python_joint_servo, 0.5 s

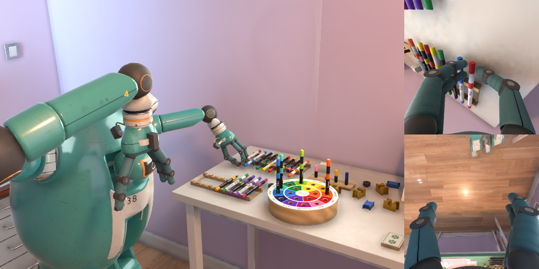R joints 107 77 -60 128 122 -99 0, 303 -189 334, 0 0 -100, 18 98 0, 126, tips 0 -75 146, 12 74 147, -12 74 147. L joints -34 41 53 93 79 -68 -54, 152 702 24, 53 8 -84, -84 16 -52, 15, tips 0 16 145, 12 -16 147, -12 -16 146. Torso joints 478. Base. Camera 829 -924 764, -44 84 -33, 89 45 -5
right.servo_j([1.874, 1.352, -1.052, 2.241, 2.123, -1.724, -0.007])
right.gripper.move(0.126)
right.move_thumb(0.000, -0.075, 0.146)
right.move_index(0.012, 0.074, 0.147)
right.move_middle(-0.012, 0.074, 0.147)
left.servo_j([-0.588, 0.724, 0.930, 1.621, 1.380, -1.180, -0.950])
left.gripper.move(0.015)
left.move_thumb(0.000, 0.016, 0.145)
left.move_index(0.012, -0.016, 0.147)
left.move_middle(-0.012, -0.016, 0.146)
torso.move(0.478)
base.move(0.000, 0.000, 0.000)

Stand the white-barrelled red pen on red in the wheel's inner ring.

left.servo_j([-0.587, 0.723, 0.929, 1.619, 1.380, -1.179, -0.951])
left.gripper.move(0.006)
left.move_thumb(0.000, 0.012, 0.145)
left.move_index(0.012, -0.009, 0.146)
left.move_middle(-0.012, -0.012, 0.146)
